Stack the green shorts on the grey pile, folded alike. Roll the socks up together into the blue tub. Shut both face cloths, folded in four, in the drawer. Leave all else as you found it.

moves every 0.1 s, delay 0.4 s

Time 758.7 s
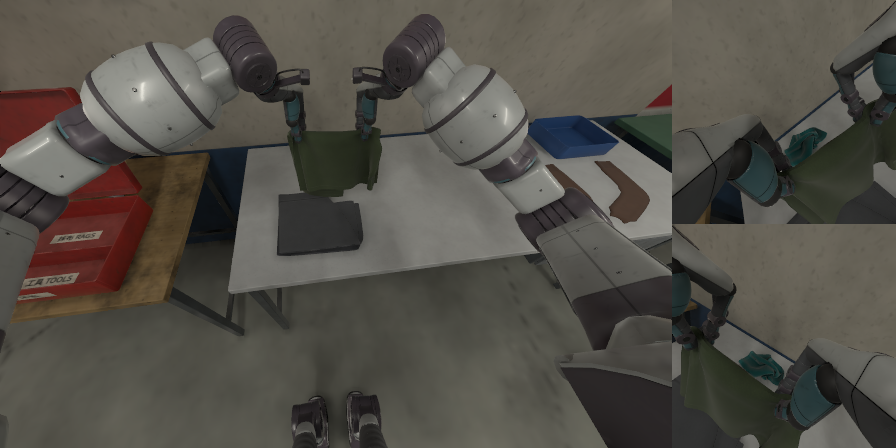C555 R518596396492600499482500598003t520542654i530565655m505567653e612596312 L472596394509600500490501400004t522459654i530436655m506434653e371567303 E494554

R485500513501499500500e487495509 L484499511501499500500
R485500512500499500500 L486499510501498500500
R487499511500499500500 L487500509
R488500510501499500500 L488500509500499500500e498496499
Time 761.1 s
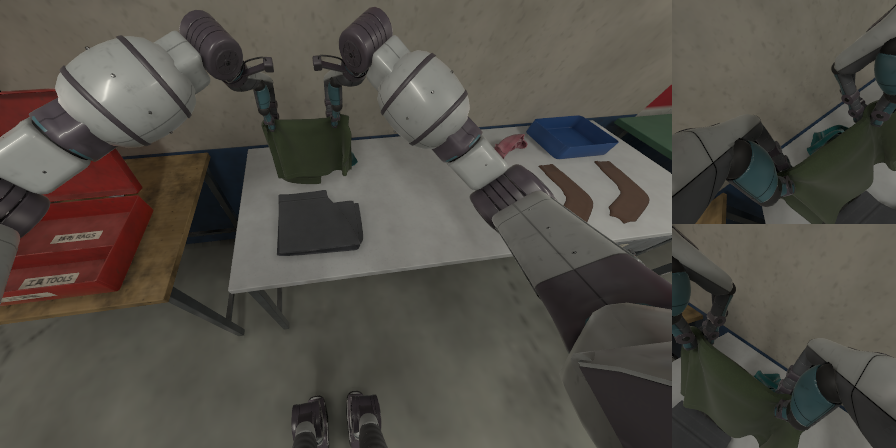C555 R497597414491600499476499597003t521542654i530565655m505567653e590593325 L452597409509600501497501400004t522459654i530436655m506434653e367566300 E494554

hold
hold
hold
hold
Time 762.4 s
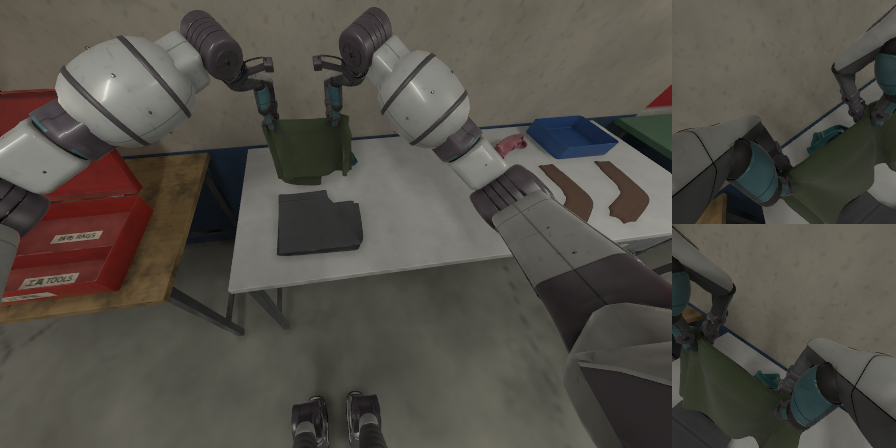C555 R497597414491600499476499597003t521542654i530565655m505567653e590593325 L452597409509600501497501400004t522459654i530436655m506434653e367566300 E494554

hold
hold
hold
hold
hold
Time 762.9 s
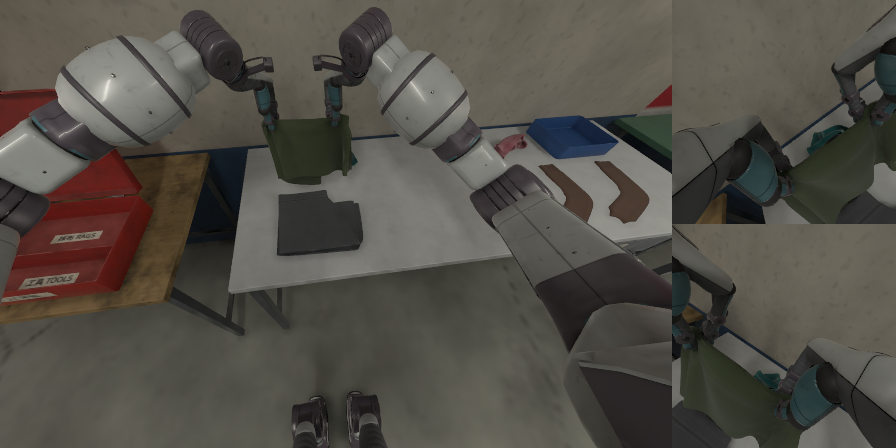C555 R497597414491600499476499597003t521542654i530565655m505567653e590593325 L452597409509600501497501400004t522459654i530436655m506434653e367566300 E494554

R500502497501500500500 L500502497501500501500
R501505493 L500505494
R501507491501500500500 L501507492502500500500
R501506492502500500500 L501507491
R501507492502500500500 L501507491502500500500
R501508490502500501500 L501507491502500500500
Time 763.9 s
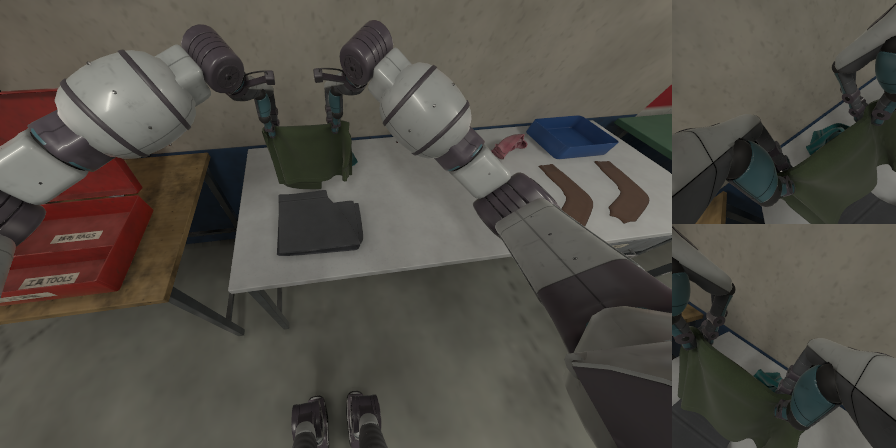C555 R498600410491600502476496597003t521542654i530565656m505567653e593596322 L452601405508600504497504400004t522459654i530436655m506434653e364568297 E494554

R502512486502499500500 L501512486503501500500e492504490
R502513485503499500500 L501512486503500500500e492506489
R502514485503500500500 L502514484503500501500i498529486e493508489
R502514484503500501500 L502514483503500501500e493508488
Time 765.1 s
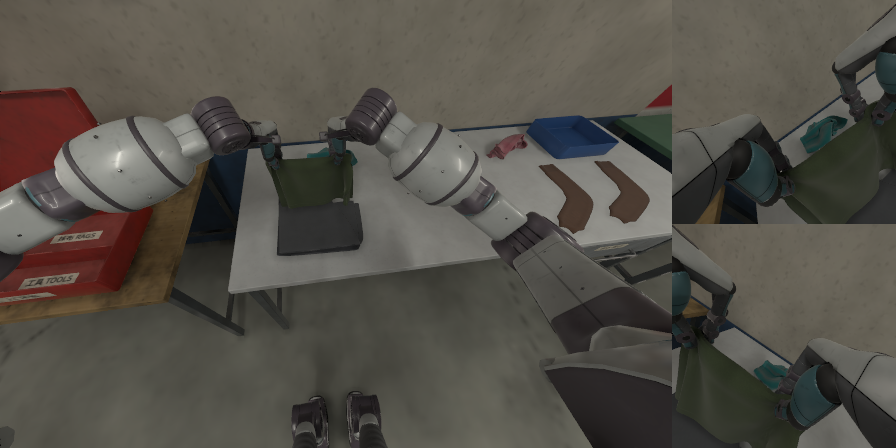C555 R500617392490598515476483596003t521542654i530565656m505567653e606610307 L453617387507598517497517401004t522459654i530436655m506434653e355577283 E494554

R502517482504500500500e512508483 L502516482504500501500
R502517482504500500500 L502517482504500500500
R502516482504500501500 L502517482504500500500
R502515483504500501500 L502515483504501501500
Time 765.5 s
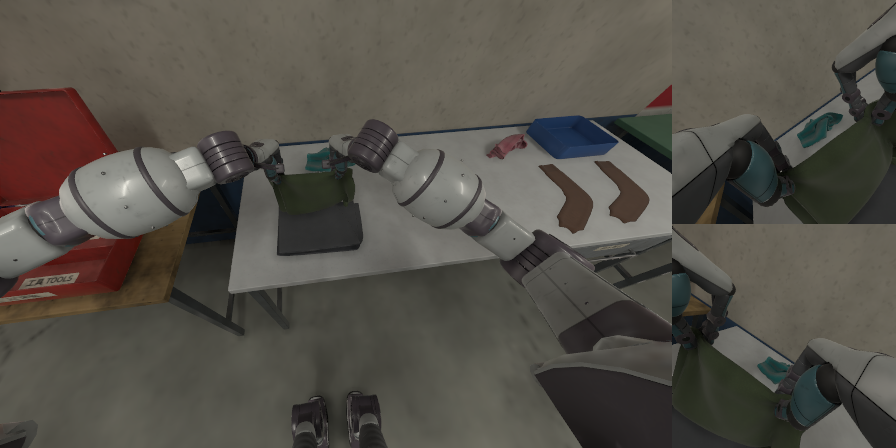C555 R500624384489597520476478594003t521542653i530565656m505567654e610616299 L454625380506597522497523403004t522459654i530435655m506434653e353582277 E494554

R502515484503500500500 L502514484503501501500
R502514485503500500500 L502513485503500500500
R501513487503500500500 L501513486503500500500e498507490
R501513487503500500500 L501513487503500501500e498506491
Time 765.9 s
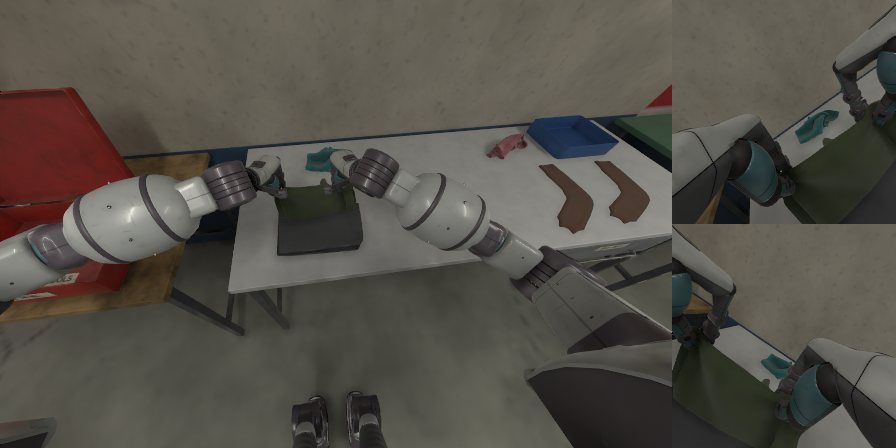C555 R501631377488596526476472593003t521543653i530565656m505567654e615619291 L455632372506596528497528404004t522459654i530435656m506434653e351587271 E494554

R501511488503500500500 L501511488503500501500e499506491
R501510488503500500500 L501510489503500500500e499506491
R501510489 L501510490502500500500
R501509490502500500500 L501509491502500500500
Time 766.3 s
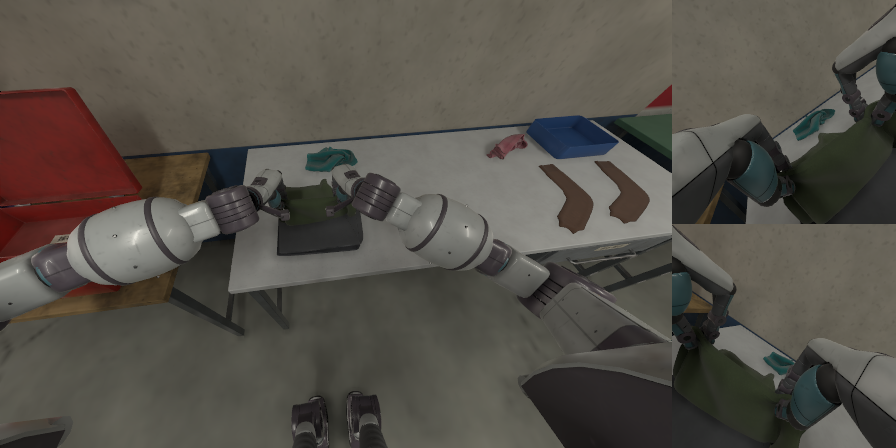C555 R502637370488594531476467591003t521543653i530565656m505567654e617623283 L456638366505594532496533406004t522459654i530435656m506434653e350591266 E494554

R502507492502500501500 L501507491502500500500
R502508492502500501500 L501508491502500500500
R501507492502500500500 L501507492502500500500
R500507492502500500500 L501507493502500501500
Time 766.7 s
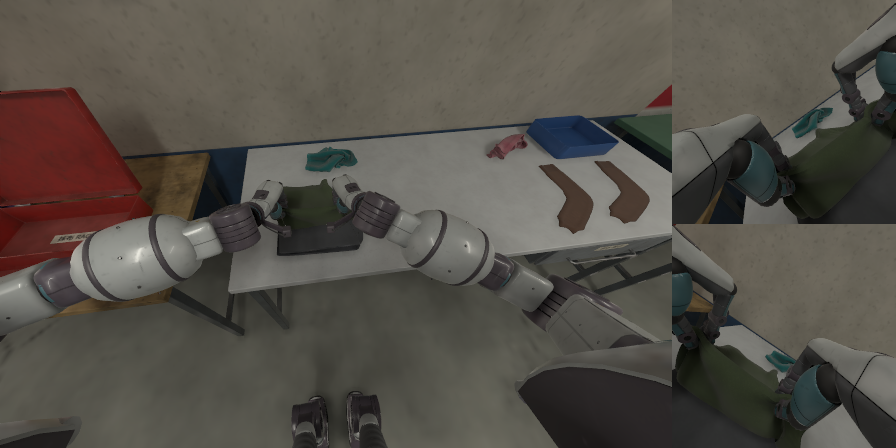C555 R502642366488593534476464590003t521543653i530565656m505567654e619626278 L456643361505593536496536407004t522459654i530435656m506434653e349593262 E494554

R500503496 L500504496
L500501499500500500500
L500500500
hold
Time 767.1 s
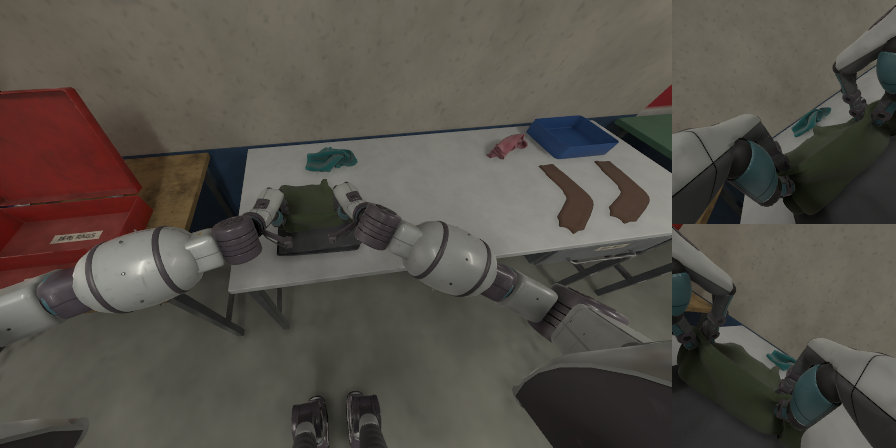C555 R503645362487592537477461589003t521543653i530565656m505567654e621627273 L457646357505592539496539408004t522459654i530435656m506434653e349596259 E494554

hold
hold
R500502498e503498499 L500502498501500500500
R501505496501500500500 L500504496502500500500
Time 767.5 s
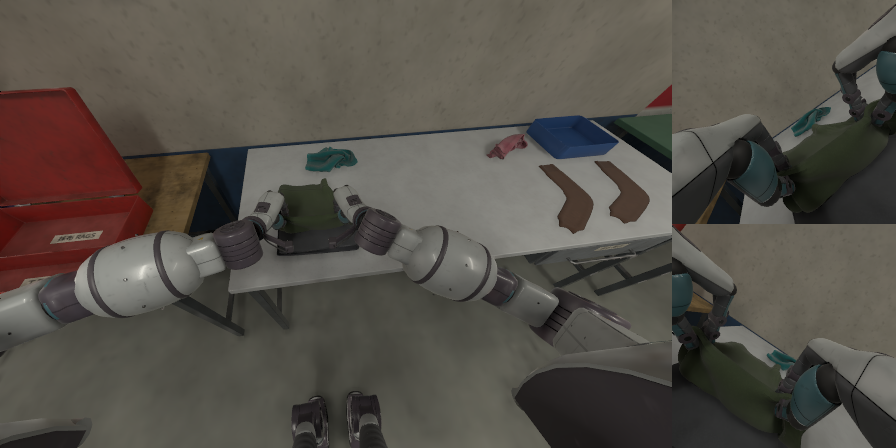C555 R503646361487592538477460589003t521543653i530565656m505567654e621628272 L457647357504592540496540408004t522459654i530435656m506434653e349597258 E494554

R501506494502500500500 L501506494
R501507493502499500500 L501506493502500500500
R501506492502499500500 L501506492502500500500
R501508491502500500500 L501507491503500501500
R501509490503500500500 L501508490503500501500
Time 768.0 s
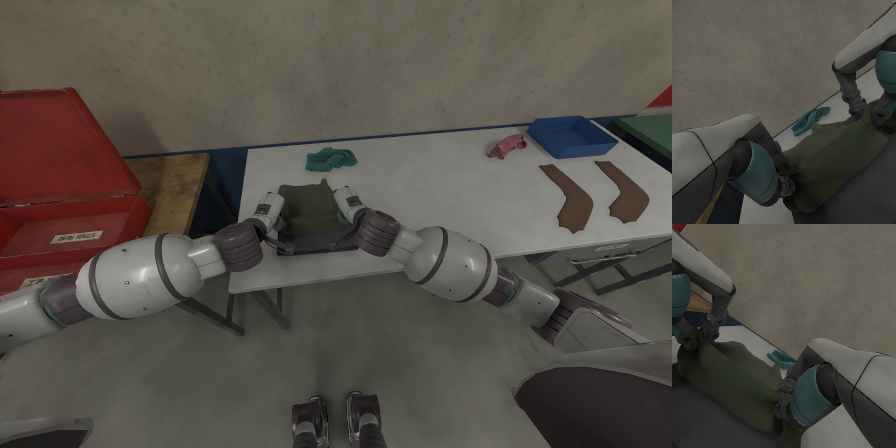C555 R503647361487591538477460589003t521543653i530565656m505567654e622628271 L457648356504591541496541409004t522459654i530435656m506434653e349597257 E494554

R501510489504500500500 L502510488503500500500e500505493
R502510488504500500500 L502509488504500500500
R502510487503500501500 L502509487504500500500
R502509487503500501500e505502485 L501509487503500500500
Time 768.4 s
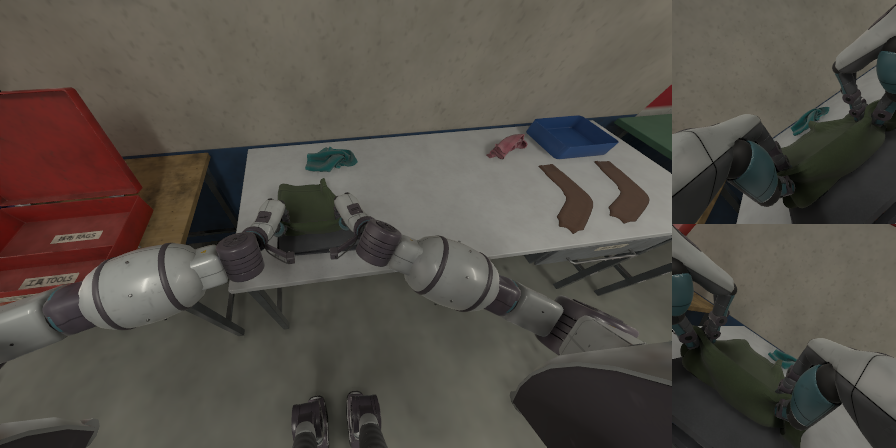C555 R503650358487590541476457587003t521543653i530565656m505567654e623629267 L457651353504590544495544410004t522459654i530435656m506434653e349600254 E494554

R502508487504500500500e504502486 L501508487503500500500
R501506488e503502487 L501507488503500501500
R501507488502500500500e502503487 L501506489503500501500
R501505490503500500500e502502489 L501505490
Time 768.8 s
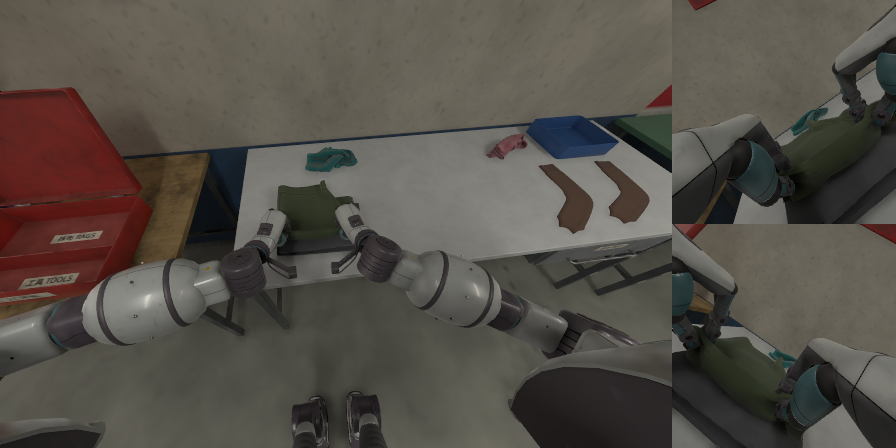C555 R504654353486588545477453585003t521543653i530565656m505568654e624631260 L458655348504588548496548412004t522459654i530435656m506434653e349602251 E494554

R501505491 L501505491501500500500
R501503493502500501500 L501504493502500500500
R500503494 L501504494
R500502496501500500500
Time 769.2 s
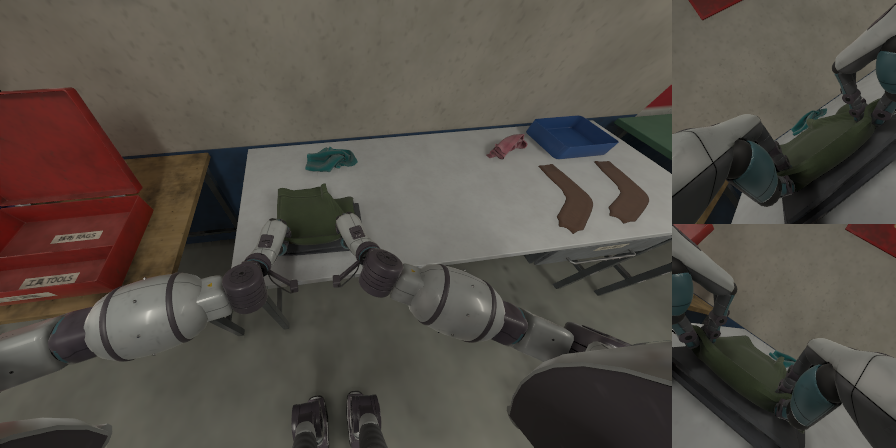C555 R505657348486586549477449583003t521543653i530565656m505568654e626632255 L458658343503585552495552415004t521459654i530435656m506434653e350605247 E494554

hold
hold
hold
hold
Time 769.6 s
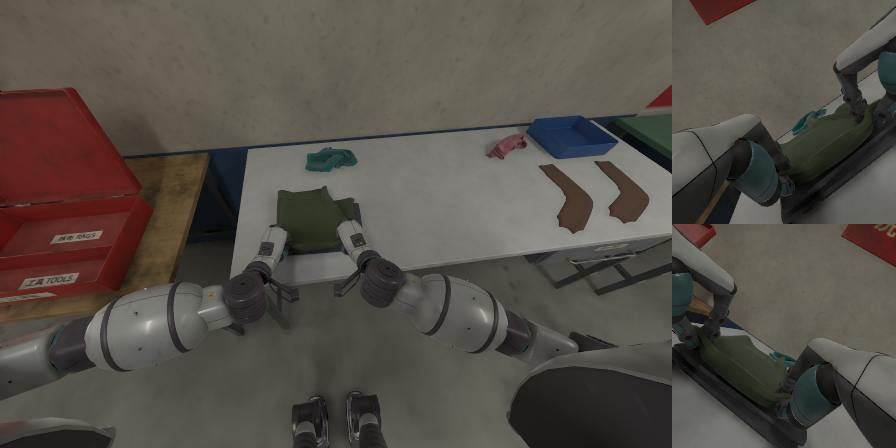C555 R505659345485585551477447581003t521543653i530565656m505568654e626633251 L459659340503584554495554416004t521459654i530435656m506434653e350606244 E494554

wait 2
R500499499i498471486 L500499499t505460483i498529487
R500498499t504526490i499484493m501497497 L500498498t503473489i499516493m500501498
R500498498t501499498i500510500m501513500 L500498498t500499498i500490501m500485501
R500497498t501481500i499523499m501518500 L501498498t500517500i500476500m500478501
R500497498t501477500i500523499m501518500 L501497498t500522500i500476499m500481500
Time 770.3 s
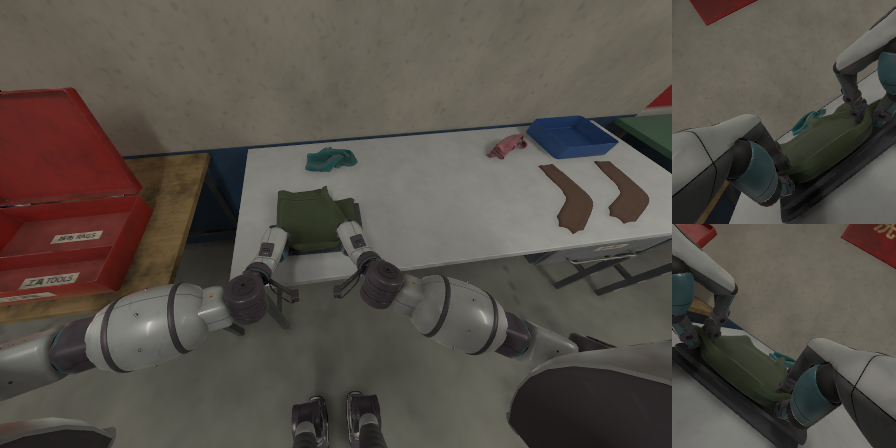C555 R505659344486584552477446581003t521543653i530566656m505568654e626633250 L459659340503584554495554416004t521459654i530435656m506434653e350606244 E494554

R500498499t500479500i500521498m500516500 L501497498t500520500i500478498m500485500
R500499499t500492500i500508499m500508500 Lt500507500i500491499m500493501
Rt500499501
Li500501500
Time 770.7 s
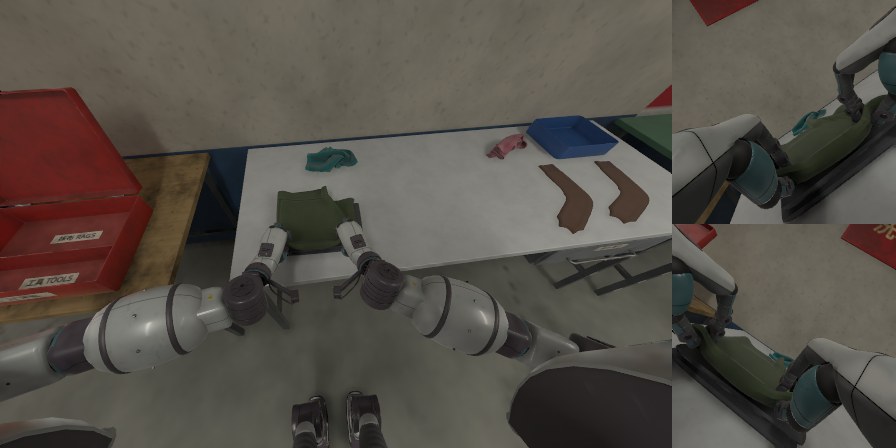C555 R505658344486584552477446581017t521540652i530576656m506579654e626633250 L459659339503584554495554416017t521461653i530425656m506421654e349606244 E494554

Lt500499500
hold
hold
Lm500500499
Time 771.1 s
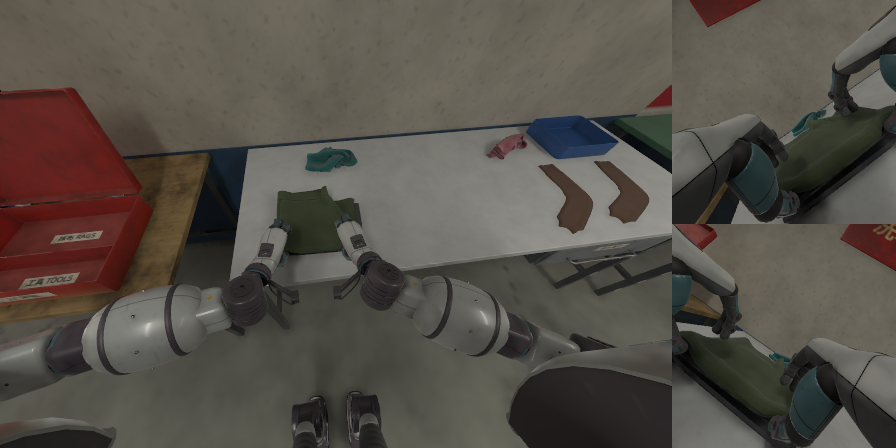C555 R505657343486584552477446581052t521521653i530594654m506593654e626633250 L459658338503584554495554416052t521479653i530406655m506407655e349606244 E494554

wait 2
R501498494499501500500 L500498494
R502496488498501500500 L501496488499501500500
R502494485498500500500 L501493484498501500500
R502491485498500500500e506496499 L501491484498500500500e496494498
R502489487497500500500 L501489487497500500500
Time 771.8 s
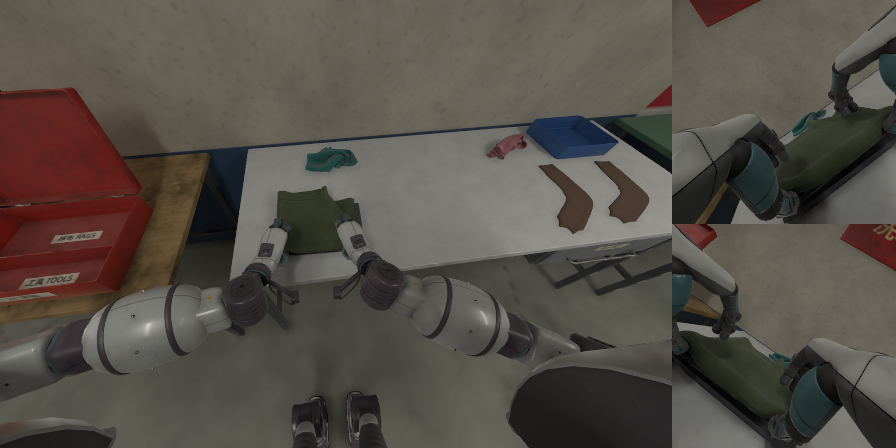C555 R505657343486584552477446581051t522522654i530594654m506593654e626633250 L459658338503584554495554416051t521478653i530406655m506407654e349606244 E494554

R501485490495500500500 L501486490495500500500
R501478492491500499500 L501479492491500499500
R501472493489500498500 L501472493489500499500
R500469496488500498500e495493530 L501470496488500499500e495481516
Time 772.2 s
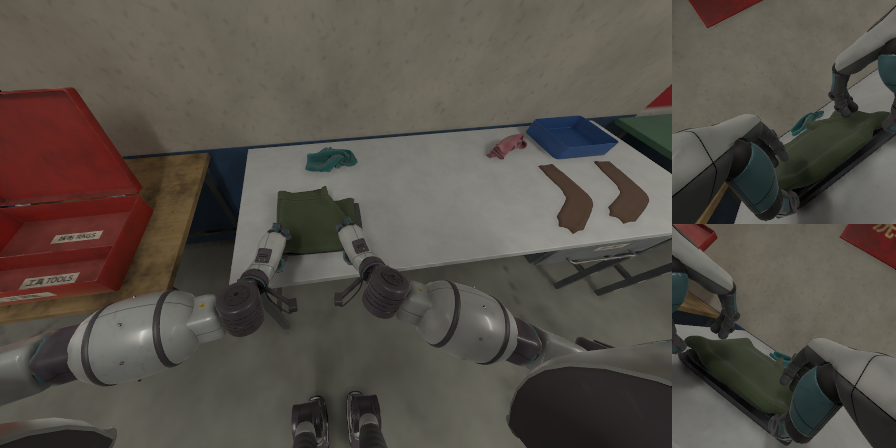C555 R506654337486586549478449583051t522522654i530594654m506593654e628632249 L460655332504586552495552415051t521478653i530406655m506407654e348604242 E494554

R500472498488500498500e493493532 L501479499491500499500
R500482500492499499500e495496521
Re498499508 L500500500498500500500
hold
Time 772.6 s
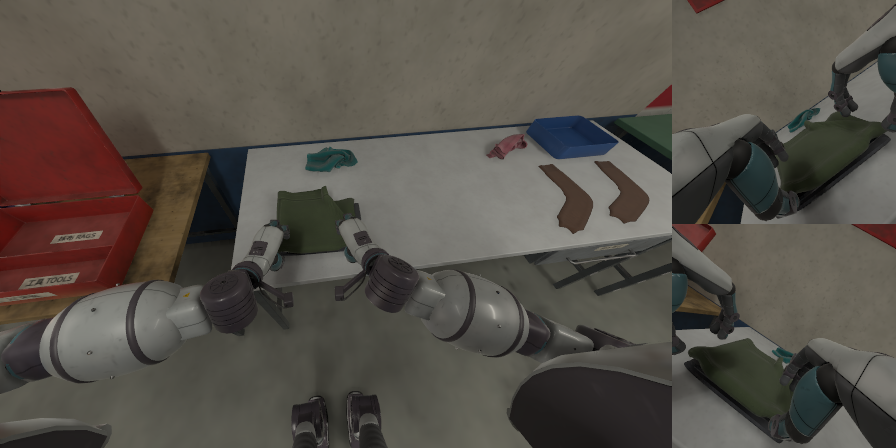C555 R506644333487592538477460589051t522522654i530594654m506593654e629630254 L460645328505592540495540409051t521478653i530406655m506407654e346599244 E494554

hold
hold
hold
B500498500
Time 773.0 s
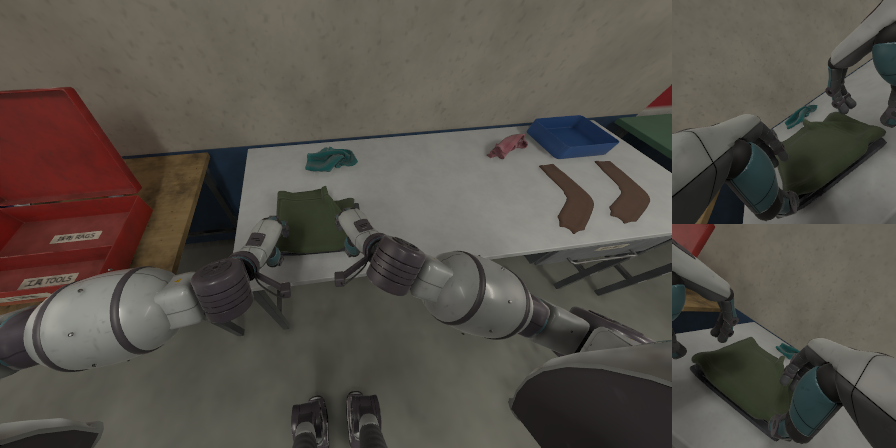C555 R506638331488595529476469592051t522522654i530594654m506593654e627628262 L460641327505594534495534406051t521478653i530406655m506407654e345596248 E494554

B500497500
B500495500
B501494500
L500500500 B501493500
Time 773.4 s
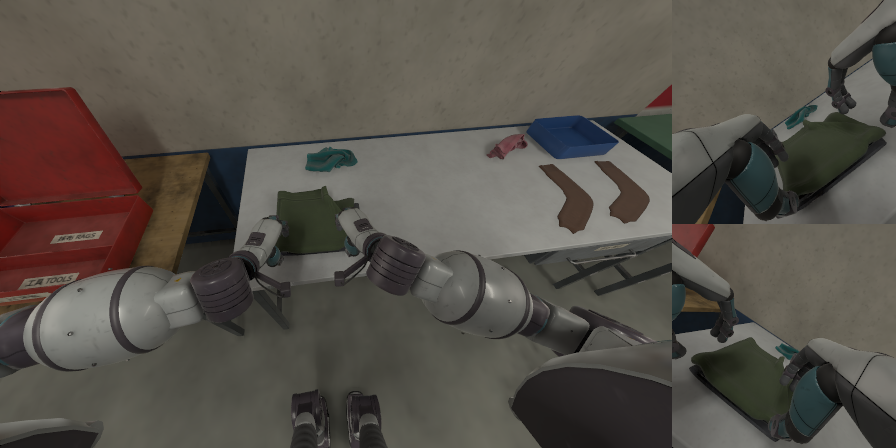C555 R506638332488595529476469592051t522522654i530594654m506593654e627628262 L460641327505594534495534406051t521478653i530406655m506407654e345596248 E494554

B500492500
B500490500
B501489500
B501488501
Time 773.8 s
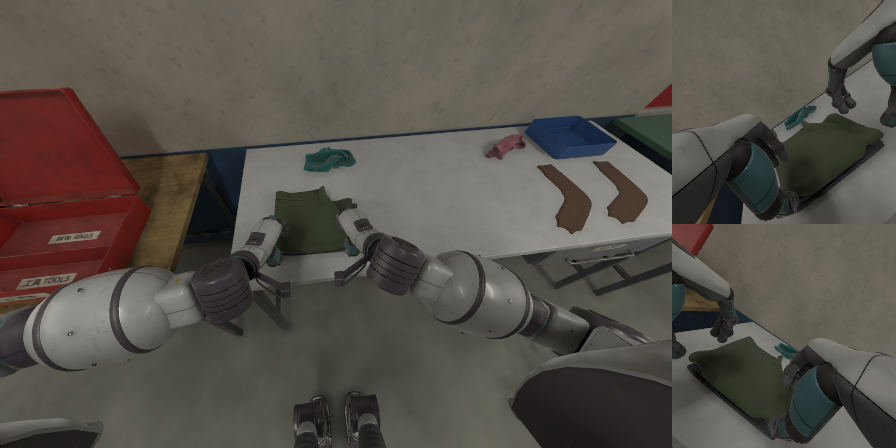C555 R506638332488595529476469592051t522522654i530594654m506593654e626628262 L460641327505594534495534406051t521478653i530406655m506407654e344596248 E494554

B501487501
R500500500 B501486500
B501484500
B501483500
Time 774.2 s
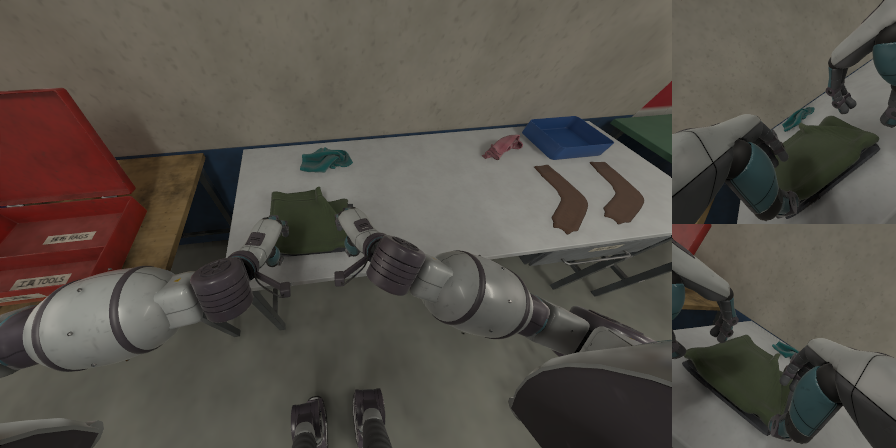C555 R506638332488595529476469592051t522522654i530594654m506593654e626628262 L460641327505594534495534406051t521478653i530406655m506407654e344596248 E494554

B501482500
B501481500
B501480501
B501478501
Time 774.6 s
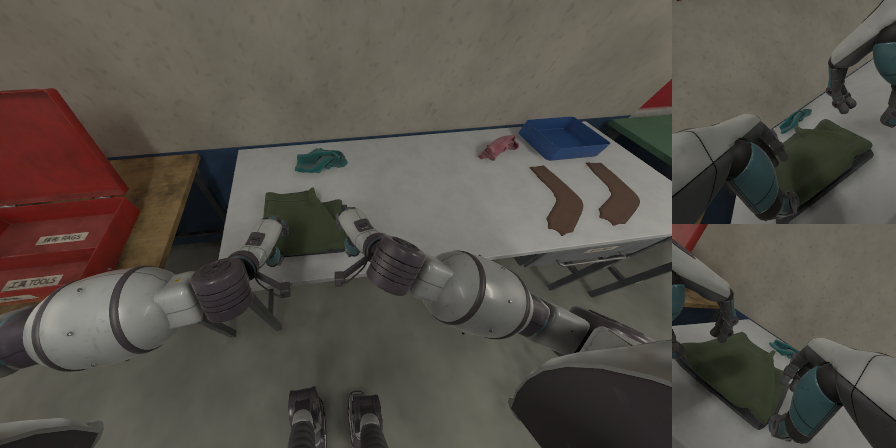C555 R506638332488595529476469592051t522522654i530594654m506593654e626628262 L460641327505594534495534406051t521478653i530406655m506407654e344596248 E494554

B502477500
B502476500
B501475501
B501474501
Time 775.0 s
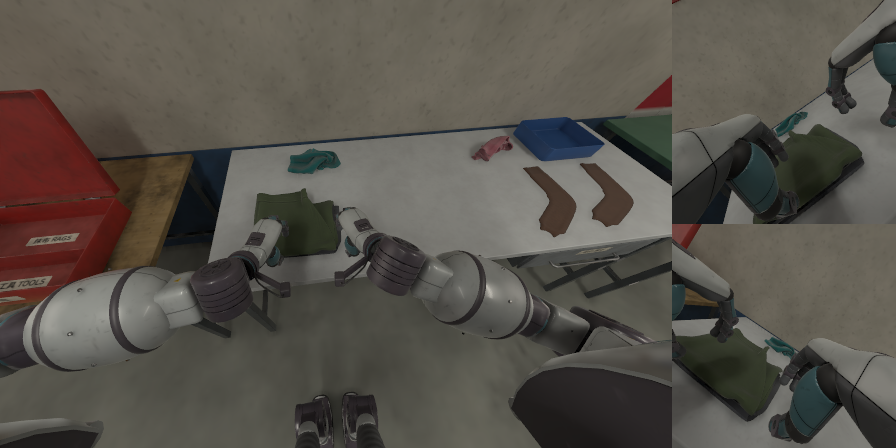C555 R506638332488595529476469592051t522522654i530594654m506593654e626628262 L460641327505594534495534406051t521478653i530406655m506407654e344596248 E494554

B502474500
B502473500
B502471501
B502470501
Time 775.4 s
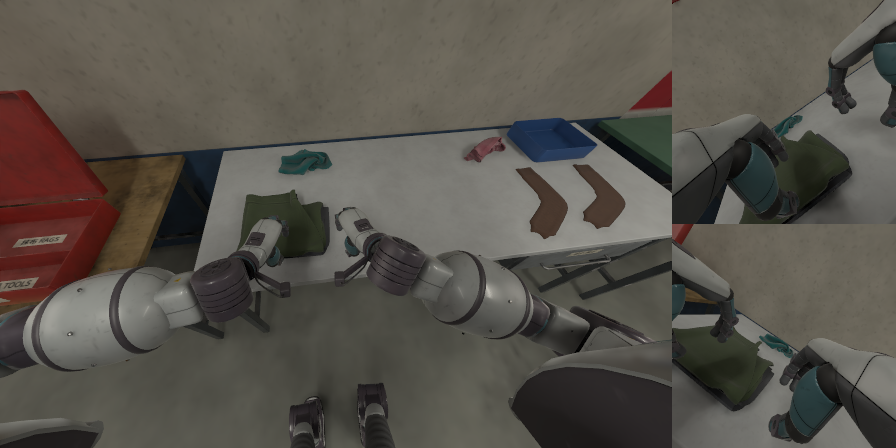C555 R506638332488595529476469592051t522522654i530594654m506593654e626628261 L460641327505594534495534406051t521478653i530406655m506407654e343596248 E494554

B502469500
B502469500
B502468501
B502467501
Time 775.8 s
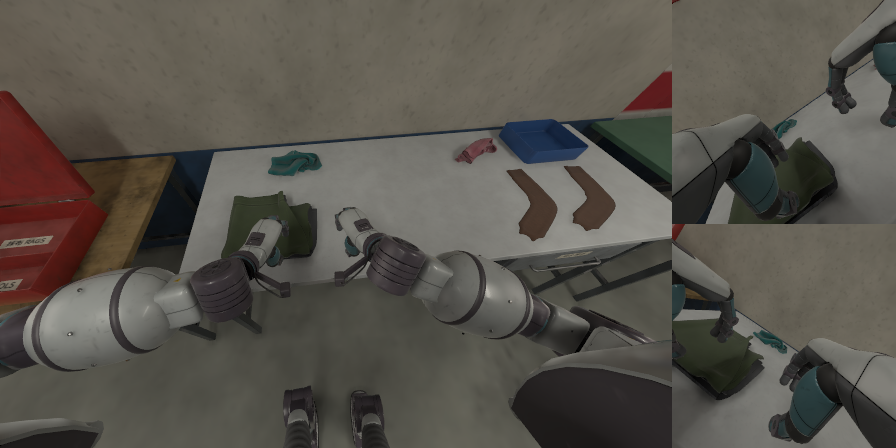C555 R506638332488595529476469592051t522522654i530594654m506593654e626628262 L460641327505594534495534406051t521478653i530406655m506407654e343596248 E494554

B502466501
B502465500
B502464500
B502464501
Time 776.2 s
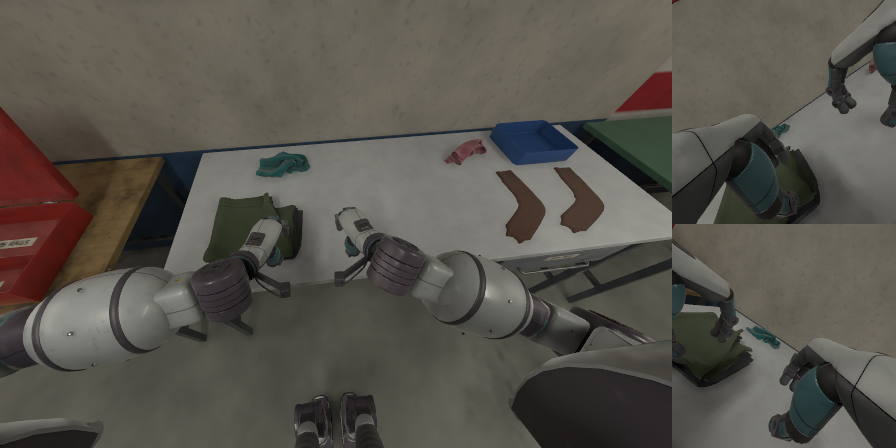C555 R506638332488595529476469592051t522522654i530594654m506593654e627628262 L460641327505594534495534406051t521478653i530406655m506407654e345596248 E494554

B502464501
B502463501
B503462500
B503461501
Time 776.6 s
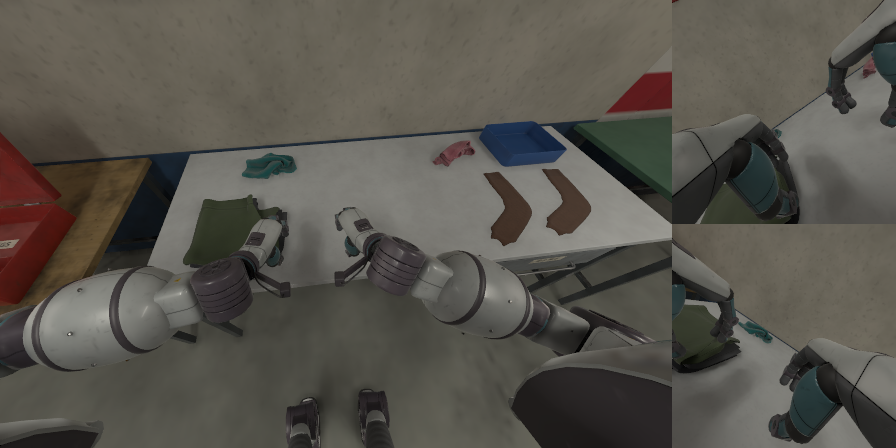C555 R506638332488595529476469592051t522522654i530594654m506593654e625628262 L460641327505594534495534406051t521478653i530406655m506407654e343596248 E494554

B502461501
B502461501
B502460500
B503460500
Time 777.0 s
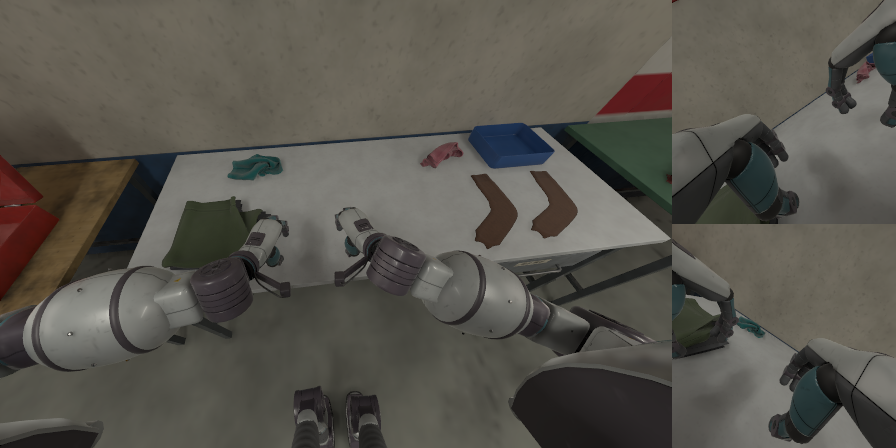C555 R506638332488595529476469592051t522522654i530594654m506593654e625628262 L460641327505594534495534406051t521478653i530406655m506407654e343596248 E494554

B503459501
B503459501
B502459501
B502459501
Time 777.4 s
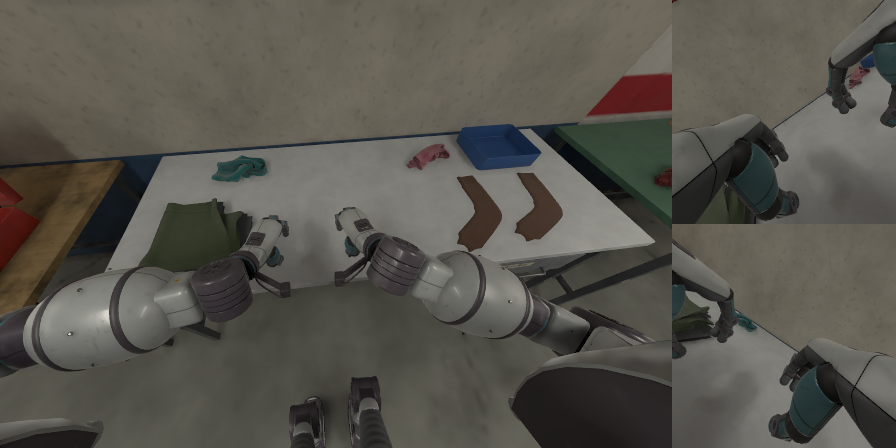C555 R506638332488595529476469592051t522522654i530594654m506593654e625628262 L460641327505594534495534406051t521478653i530406655m506407654e343596248 E494554

B502458501
B503458500
B503458500
B503458501
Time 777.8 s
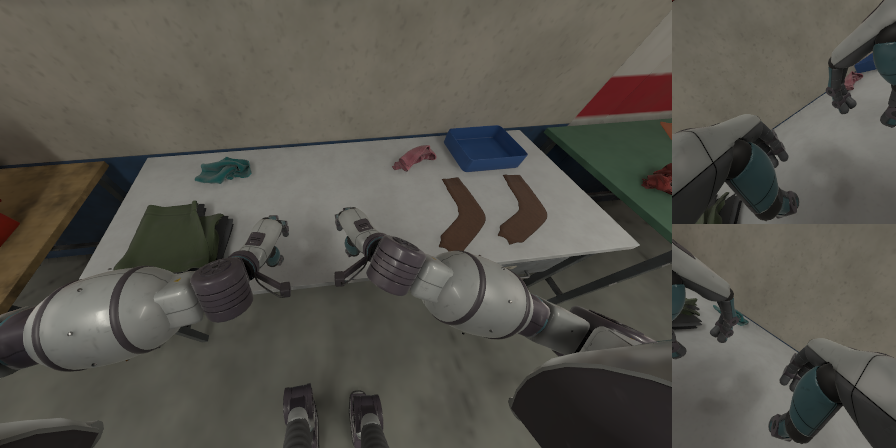C555 R506638332488595529476469592051t522522654i530594654m506593654e625628261 L460641327505594534495534406051t521478653i530406655m506407654e342596247 E494554

B503458501
B502458501
B502458501
B503458501
